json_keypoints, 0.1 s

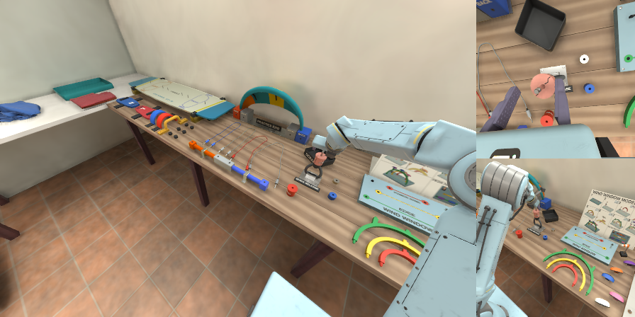R 644 226 1007, 52 2 -85, 4 -100 0, 59. Base. Camera 6 234 1460, 58 44 -69, 60 -80 0
{"arm": {"points": [581.4, 223.7, 1109.3, 642.8, 265.5, 1007.0, 646.1, 186.2, 1007.3]}, "base": [0.0, 0.0, 0.000]}

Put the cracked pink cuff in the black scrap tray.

{"arm": {"points": [582.1, 222.9, 1104.3, 643.4, 264.7, 1002.0, 646.7, 185.4, 1002.3]}}
